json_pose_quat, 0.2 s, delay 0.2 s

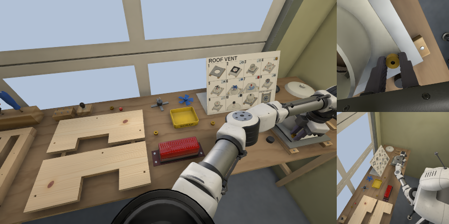R 565 -606 61, 0 0 -100, -98 21 0, 21. Base. Camera 249 -7 605, 68 -6 -73, -9 -100 0
{"arm": {"position": [0.565, -0.606, 0.061], "rotation": [0.002, 0.627, -0.779, 0.000], "gripper": 0.021}, "base": [0.000, 0.000, 0.000]}

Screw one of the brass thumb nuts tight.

{"arm": {"position": [0.565, -0.606, 0.060], "rotation": [0.000, 0.605, -0.796, 0.003], "gripper": 0.013}}
